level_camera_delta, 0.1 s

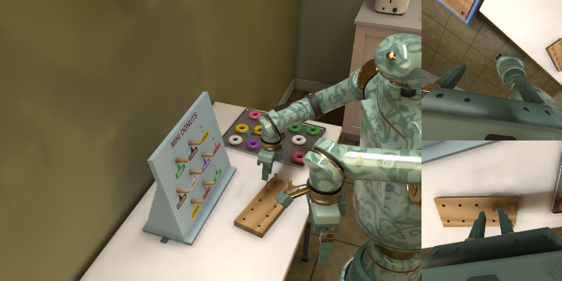R 149 1173 1380, -6 100 2, 38 0 92, 28. L 198 844 781, 0 100 0, -1 0 100, 110. Base. Camera 1279, -2 60 80, 100 4 0

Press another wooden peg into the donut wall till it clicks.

R507513500497500493500 L500500500
